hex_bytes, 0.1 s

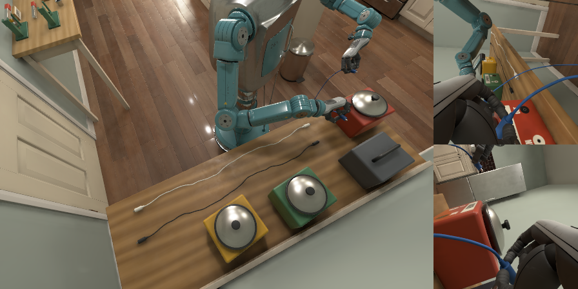R 477 697 457, 66 70 -27, 73 -51 45, 3, tips 17 34 106, 18 58 107, 6 45 63. L 585 700 701, 27 74 -61, 86 10 50, 3, tips 18 -34 106, 19 -58 108, 6 -46 62. Base. Camera 826, -5 89 45, 100 5 0

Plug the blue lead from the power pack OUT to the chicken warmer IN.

7987C588F80D79E822FFF80780E7F88077F37F38008008007CD7CF8507F4816861FFF800800800800800800800800800800800800
